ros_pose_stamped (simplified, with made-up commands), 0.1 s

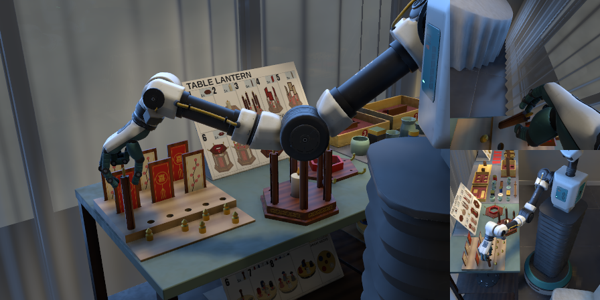R 661 -187 149, 0 0 -100, 98 17 0, 29, tips 15 25 124, 23 69 125, 6 69 125, -10 40 66, -22 39 59. Base. Camera 266 822 611, 15 -92 -36, -99 -14 -5
pose: {position: {x: 0.6611, y: -0.1873, z: 0.1492}, orientation: {x: -0.643, y: -0.766, z: 0.001, w: 0.001}}
gripper: {position: 0.0288}
thumb: {thumb_x: 0.0149, thumb_y: 0.0251, thumb_z: 0.1241}
index: {index_x: 0.0233, index_y: 0.0689, index_z: 0.1254}
middle: {middle_x: 0.0064, middle_y: 0.0689, middle_z: 0.1249}
ring: {ring_x: -0.0096, ring_y: 0.0400, ring_z: 0.0658}
little: {little_x: -0.0216, little_y: 0.0392, little_z: 0.0594}
base: {forward: 0.0000, left: 0.0000, turn_left: 0.000}

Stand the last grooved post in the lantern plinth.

pose: {position: {x: 0.6611, y: -0.1876, z: 0.1443}, orientation: {x: -0.643, y: -0.766, z: 0.000, w: 0.000}}
thumb: {thumb_x: 0.0149, thumb_y: 0.0251, thumb_z: 0.1240}
middle: {middle_x: 0.0064, middle_y: 0.0689, middle_z: 0.1248}
ring: {ring_x: -0.0097, ring_y: 0.0398, ring_z: 0.0653}
little: {little_x: -0.0214, little_y: 0.0392, little_z: 0.0595}
